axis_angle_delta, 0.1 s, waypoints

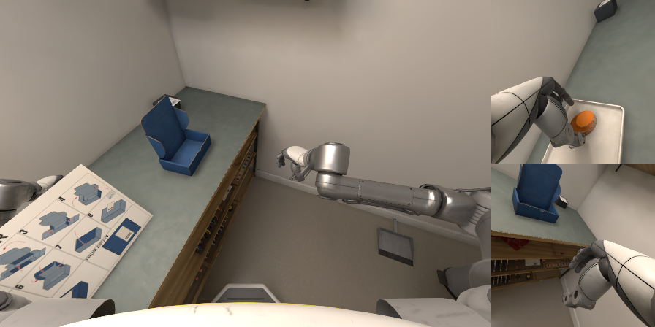R 548 -154 151, 8 4 -100, 90 43 9, 51, tips 13 17 134, 25 84 135, 7 85 135, -11 43 71. L 496 705 52, 1 0 -100, -92 -39 -1, 41, tips 12 -11 134, 16 -90 136, 7 -47 80, -10 -44 71. Base. Head 0 50. Camera 131 2 701, 64 0 -77, 0 -100 0

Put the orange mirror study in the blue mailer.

right position: 0.0 0.0 0.0; rotation: 0.98 -0.19 -0.03 0.1; gripper: 5.1; thumb: -0.1 0.0 0.0; index: 0.0 0.0 0.0; middle: 0.0 0.0 0.0; ring: 0.0 0.0 0.0
left position: 0.1 0.1 -2.6; gripper: 4.1; thumb: 0.0 0.0 0.0; index: -0.1 -0.1 0.0; middle: 0.0 0.0 0.0; ring: -0.1 0.0 -0.1
base: 0.0 0.0 -0.1
head: 0.3 -0.2
